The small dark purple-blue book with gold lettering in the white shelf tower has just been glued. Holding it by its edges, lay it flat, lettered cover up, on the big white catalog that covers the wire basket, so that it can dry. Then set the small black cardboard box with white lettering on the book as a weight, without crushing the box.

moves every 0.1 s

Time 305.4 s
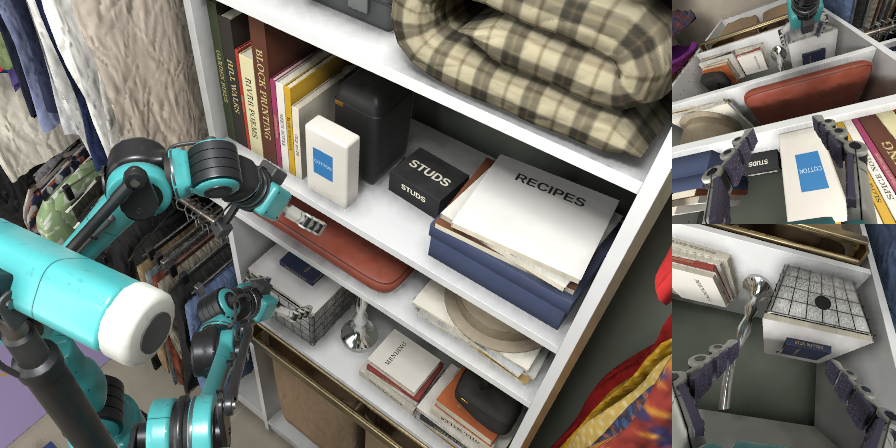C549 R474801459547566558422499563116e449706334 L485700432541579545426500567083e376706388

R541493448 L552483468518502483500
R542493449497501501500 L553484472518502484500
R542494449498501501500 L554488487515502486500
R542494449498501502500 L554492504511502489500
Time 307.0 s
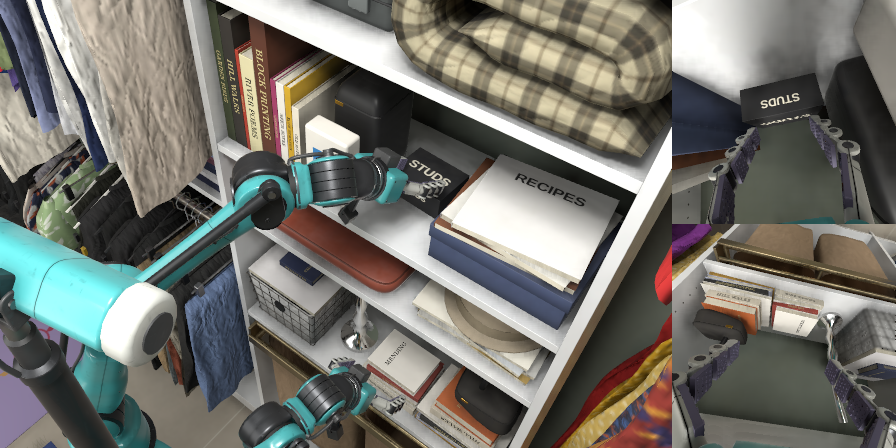C549 R520795404542574552423499564116e416717303 L535694450559553561428500570075e410711394

R499498500
hold
hold
L497498499
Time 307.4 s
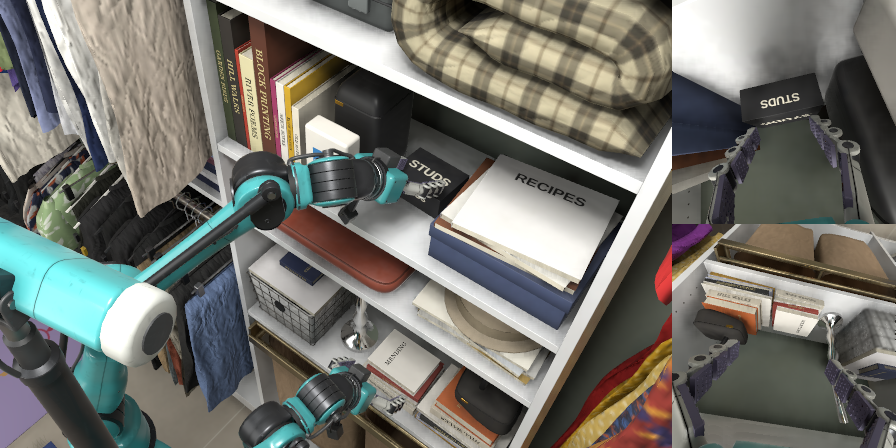C549 R520795404542574552423500564116e417717304 L535695450559553561428500570074e410711394

L497497499
L497497499
hold
hold
L503500506500497500500
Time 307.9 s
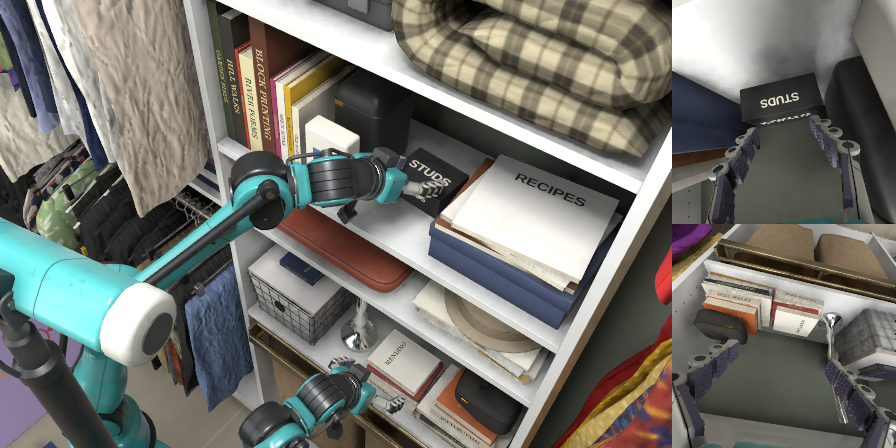C549 R520795404542574552423500564116e417717303 L535694450559553561428500570074e410711394

L507503512501495500500
L509507515501493500500
L508509513500494500500
L504509507
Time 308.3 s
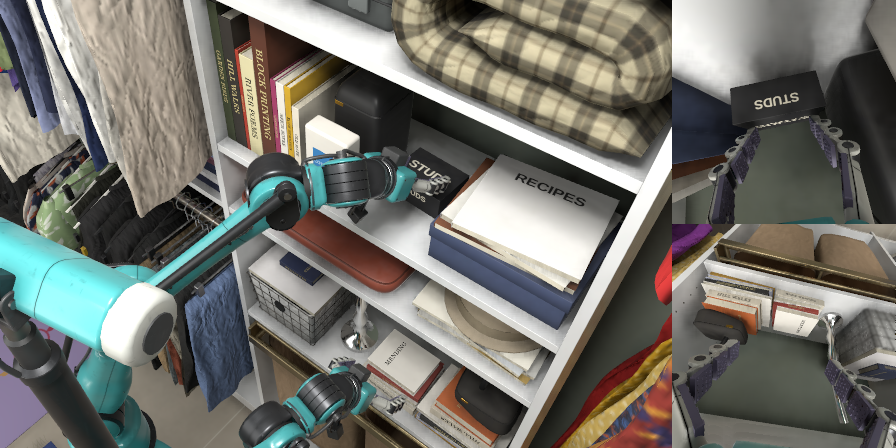C549 R520795404542574552423500564116e417717303 L538697455555553565424500565074e416714395

R498498499 L499508501500498500500
L493508494500498500500
L487507486
L481507478499497501497
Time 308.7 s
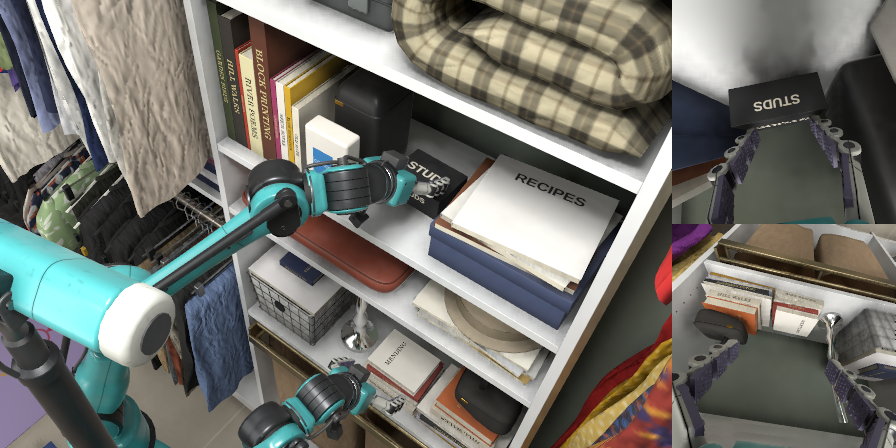C549 R520795403542574552423500564116e417717304 L537697453554551567422500563075e412712394

L480507476499497501508
L480507474498497502500
L480507475
L480507475497497502500
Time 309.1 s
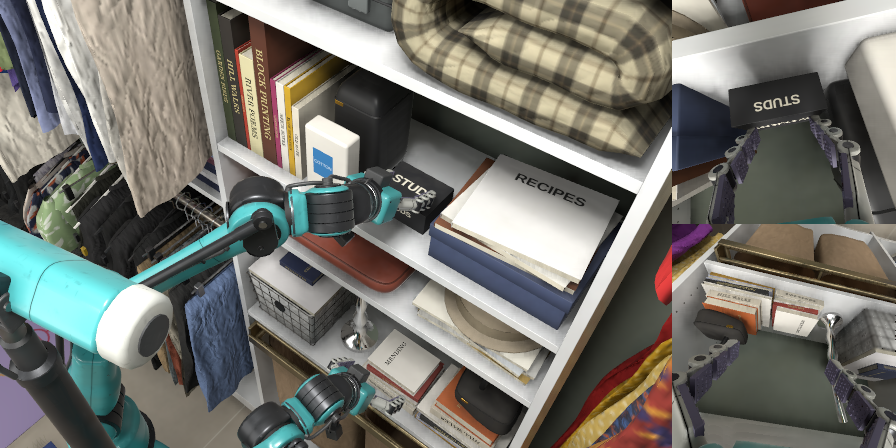C549 R520795403542574552423500564116e417717304 L530697444552551569420500561075e403709391

L480507475498497502500
L478507472497497502500
L480507473498497502490
L481507474497497502500
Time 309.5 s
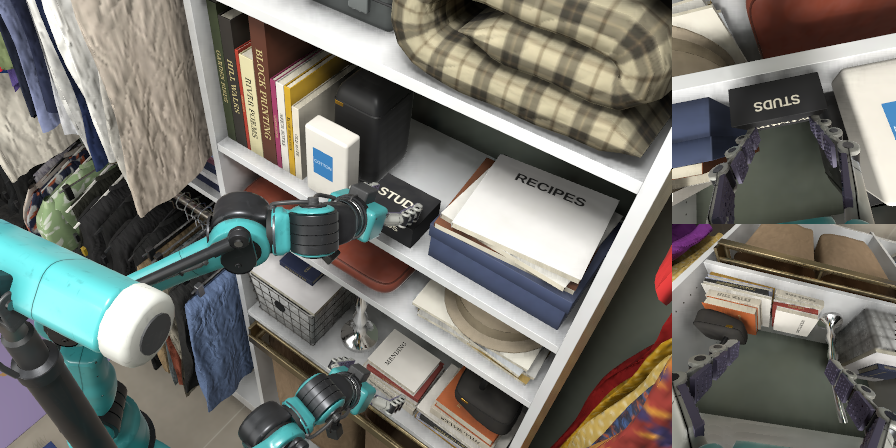C549 R520795404542574552423500564116e417717304 L523697436550550570419500558075e396707388

L483506478497498502510
L488500485498500502514
L491495489498502502540
L486498484498505502540
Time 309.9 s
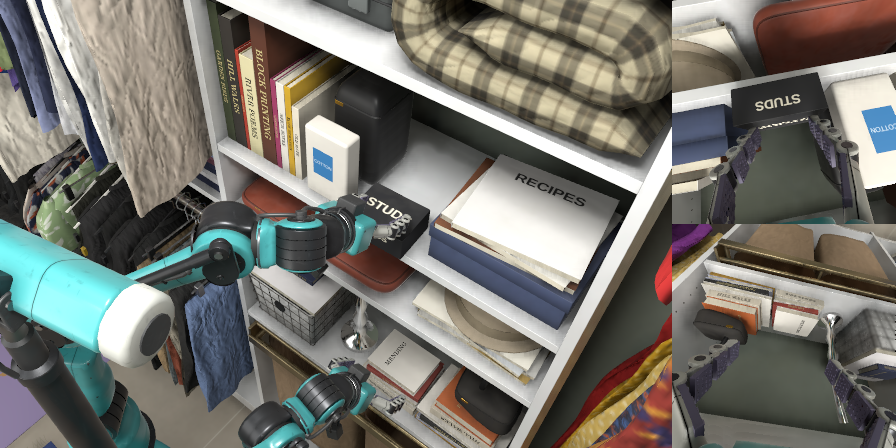C549 R520795404542574552423500564116e417717304 L519697430549552570418500557082e393707388

L478501476499508501534
L475507475500507500500
L479510481
L488508490
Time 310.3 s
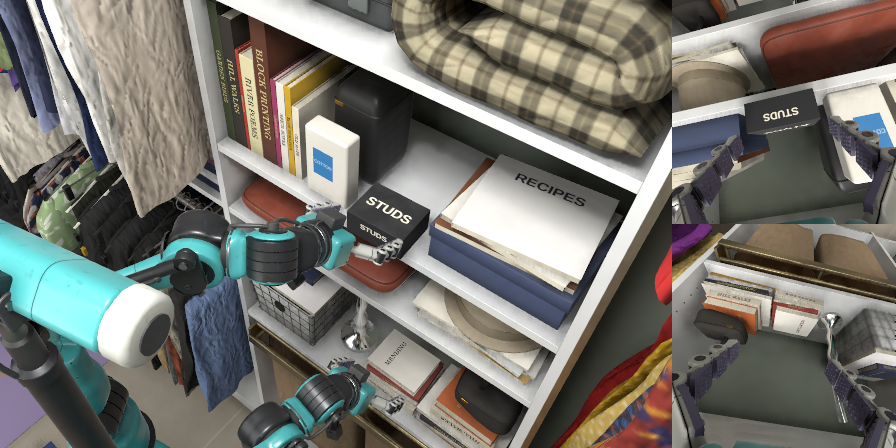C549 R519795403542574552423500564116e416717304 L511699423554552566422500563116e381706388

hold
hold
L498499499
hold
